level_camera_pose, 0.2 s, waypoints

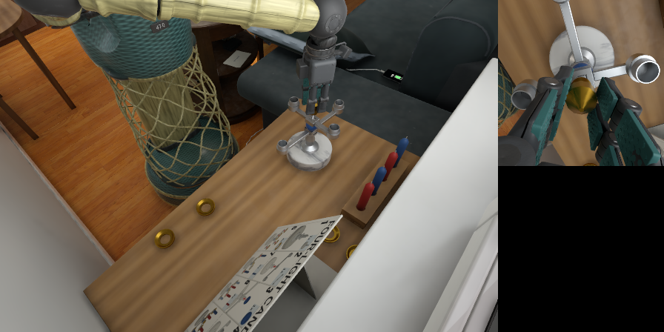R 125 535 598, 0 100 0, 15 0 -99, 28. Base. Camera 752, -7 80 60, 100 9 0
R531634400500600500515500401028 B500500500

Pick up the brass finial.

R531636399501600499515499401019
